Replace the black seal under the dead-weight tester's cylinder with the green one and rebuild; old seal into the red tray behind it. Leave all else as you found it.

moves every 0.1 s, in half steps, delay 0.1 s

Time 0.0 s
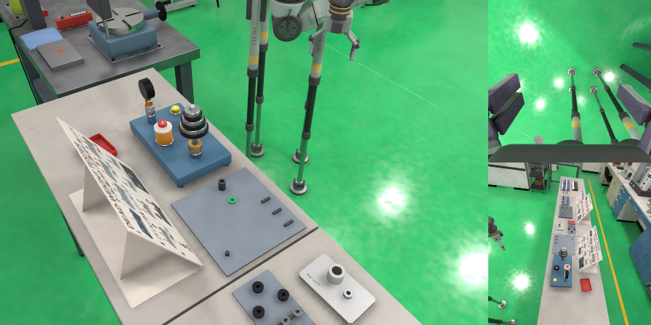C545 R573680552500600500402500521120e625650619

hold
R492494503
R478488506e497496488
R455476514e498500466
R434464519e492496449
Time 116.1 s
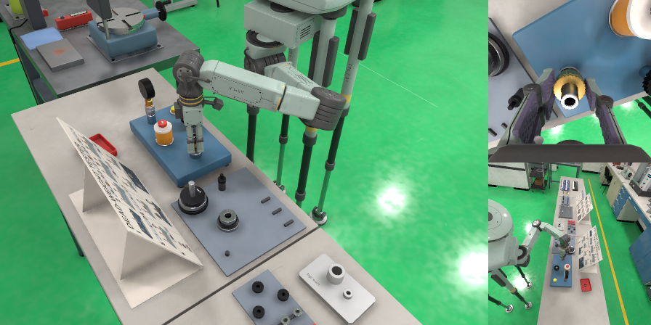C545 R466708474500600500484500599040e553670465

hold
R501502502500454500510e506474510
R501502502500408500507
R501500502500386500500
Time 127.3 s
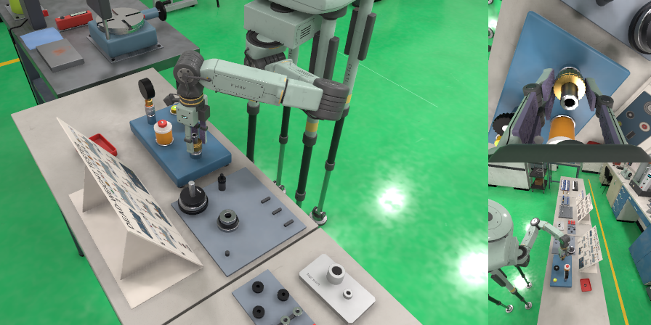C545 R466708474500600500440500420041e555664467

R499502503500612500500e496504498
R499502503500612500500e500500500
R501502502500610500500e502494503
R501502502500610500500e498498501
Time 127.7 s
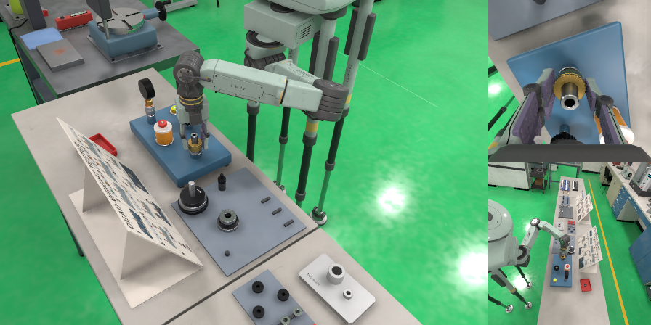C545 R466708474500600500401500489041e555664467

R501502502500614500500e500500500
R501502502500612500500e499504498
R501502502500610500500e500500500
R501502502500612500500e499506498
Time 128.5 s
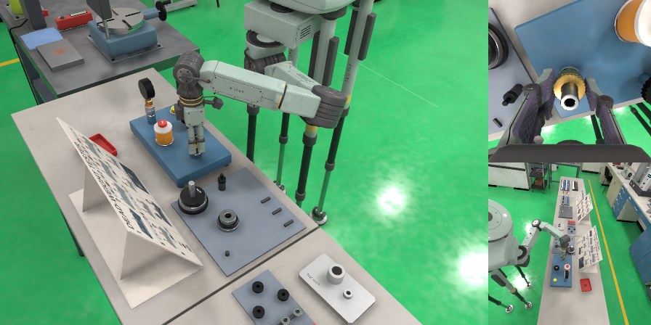C545 R466708474500600500482500598041e553669465

hold
hold
R500500500500500500500
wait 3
R500500500500452500510
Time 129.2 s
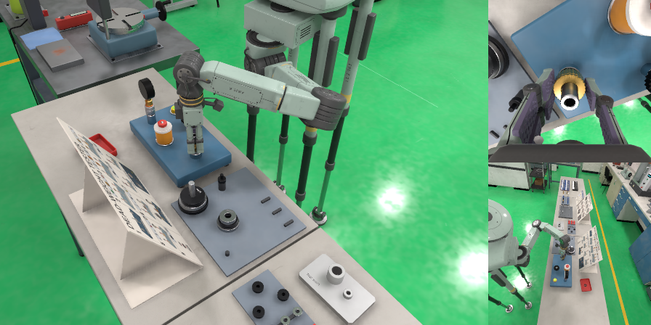C545 R466708474500600500485500599041e553670465

R501502502500406500507
R501502502500386500500
R500500500500388500500e509446523
R500500500502388499500
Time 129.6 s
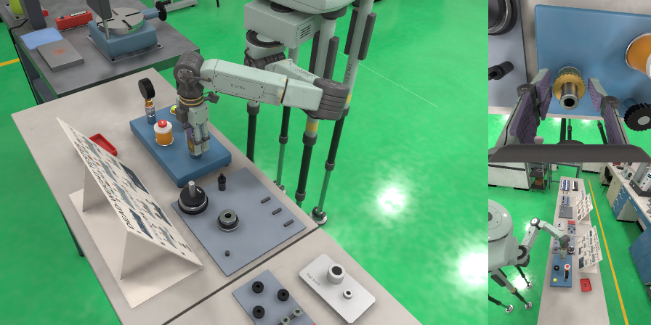C545 R466709474500600500422500562050e555661468

R500498500500386500500
R500498500500386500500e504478510
R500500500500388500500e503504498
R499502498501386502500e502504499
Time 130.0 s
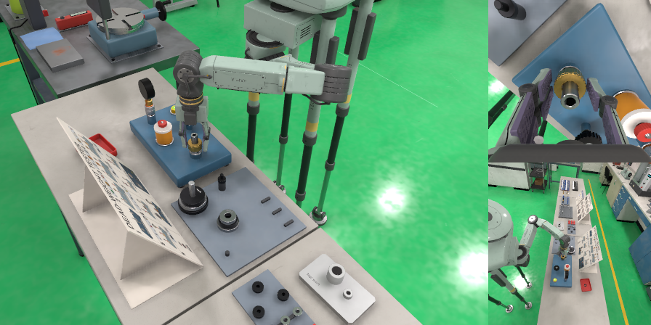C545 R466708474500600500401500484048e556655471

R500500500500388500500e502506499
R500498500500388500500e500500500
R500500500500386500500e500502500
R500500500500384500500e499504498
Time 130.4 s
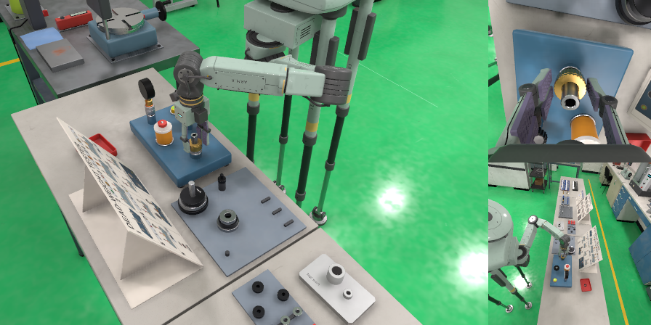C545 R466708474500600500454500411048e556655471

R500500500500384500500e500500500
R500500500500386500500e499494503
R500500500500386500500e500490504
R500500500500386500500e497502499
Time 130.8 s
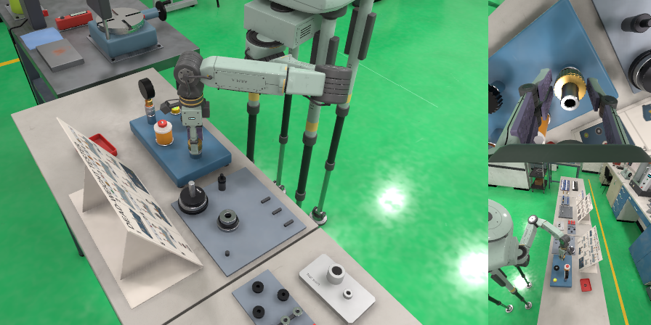C545 R466708474500600500524500403048e556654471

R500500500500386500500e500500500
R500500500500386500500e497502499
R500500500500386500500e499504498
R500500500500388500500e498498501
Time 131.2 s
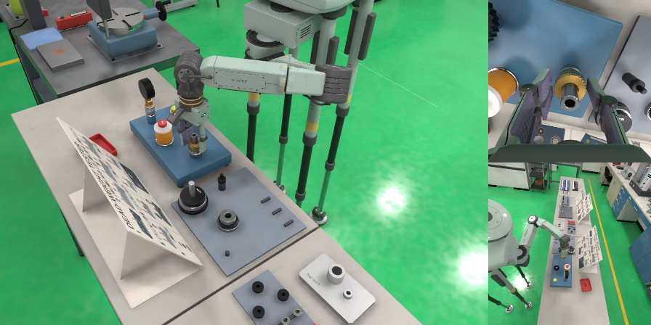C545 R466708474500600500588500453048e556655471

R500500500500386500500e499504498
R500500500500386500500e497500499
R500500500502386499500e499502498
R500500500502388499500e499492503
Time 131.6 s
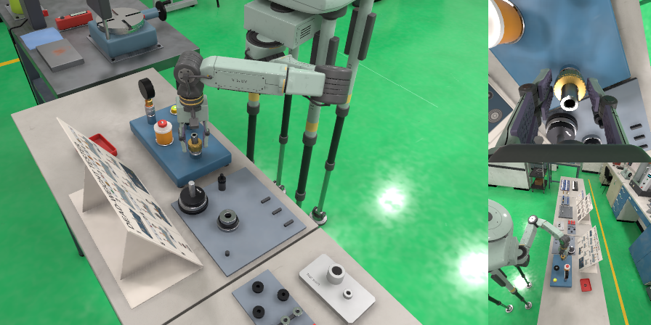C545 R466708474500600500594500533048e556655471

R500500500500394500500e500500500
R500500500500432500500
R500500500500472500500
hold
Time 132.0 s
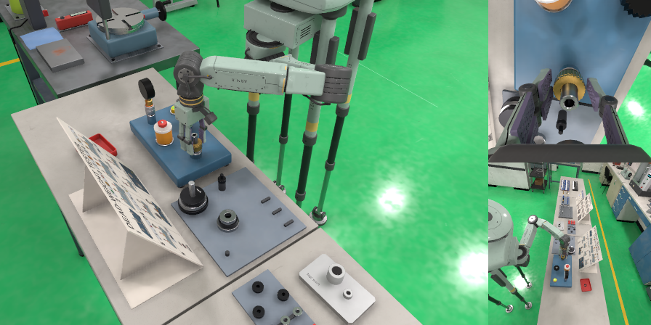C545 R466708474500600500565500576048e556654471

hold
R500500500500510500487
R500500500500522500500
R500500500500556500500e495532484
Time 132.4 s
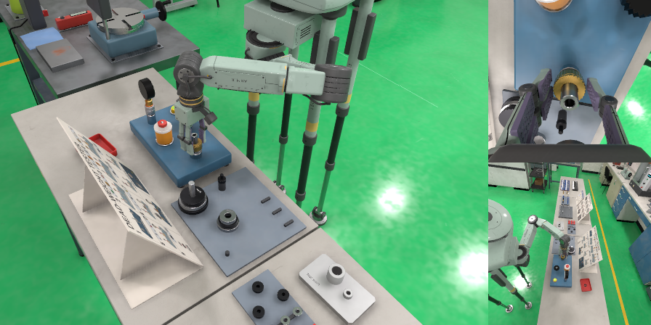C545 R466708474500600500571500571044e556655471

R500500500500592500500
R500502500500610500500
R500502500500612500500e494532487
R500502500500614500492e497514495
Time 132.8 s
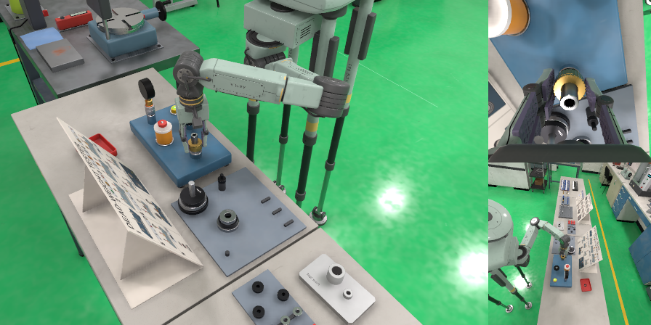C545 R466708474500600500600500506041e554663467

R498502501500614500500e501496502
R498502501500612500500e499504498
R498502501500612500500e503498501
R498502501500612500500e501506497
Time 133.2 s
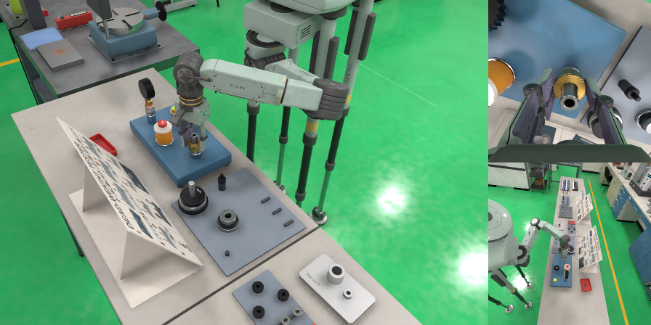C545 R466708474500600500565500424041e554664467

R499502503500612500500e500500500
R499502503500614500500e500502500
R499502503500612500500e501496502
R499502503500612500500e499504498
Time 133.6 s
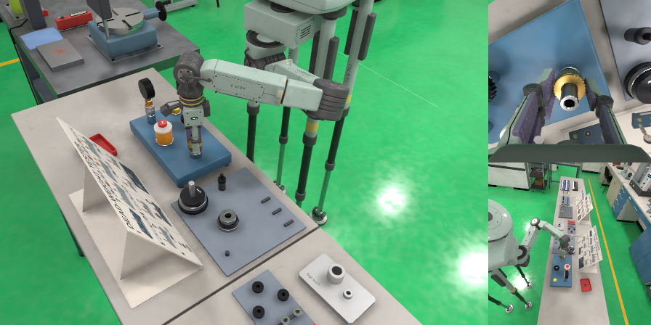C545 R466708474500600500498500400041e555664467

R499502503500612500500e500500500
R499502503500612500500e499504498
R499502503500612500500e500500500
R499502503500612500500e499504498
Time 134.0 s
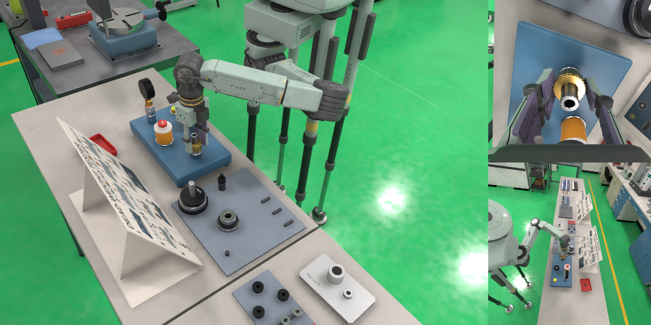C545 R466708474500600500426500433041e555664467

R499502503500612500500e500500500
R499502503500612500500e502492503
R499502503500614500500e500500500
R499502503502612499500e500498500
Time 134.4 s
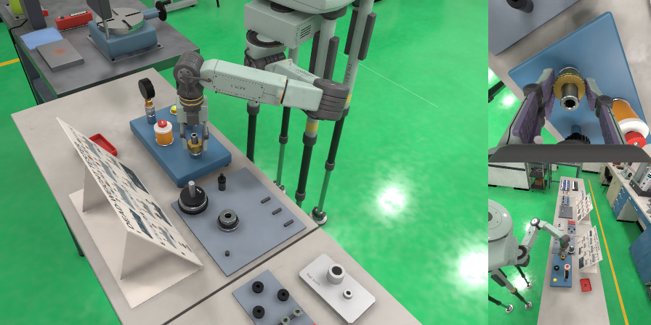C545 R466709474500600500400500509041e555664467

R499502503502612499500e499502498
R499502503500610500500e500500500
R501502502500612500500e499506498
R501502502500612500500
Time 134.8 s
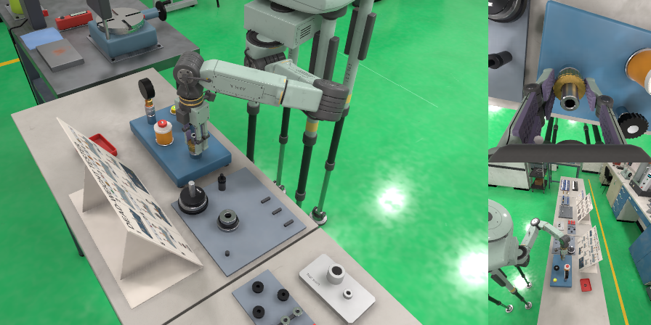C545 R466709474500600500439500579041e554665467

R501502502500606500500
R499502503500568500500
R499502503500524500500
hold
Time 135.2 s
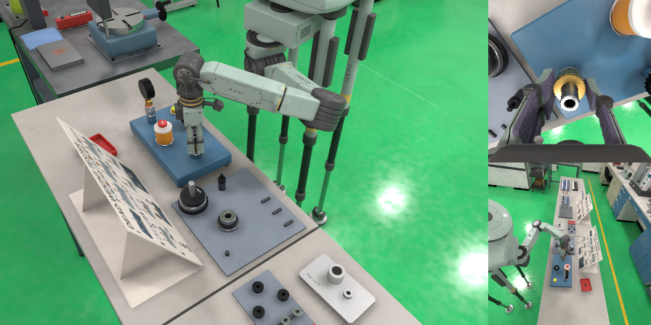C545 R466709474500600500485500599041e553671465

hold
R500500500500500500500
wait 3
R500500500500456500510
R501502502500412500507
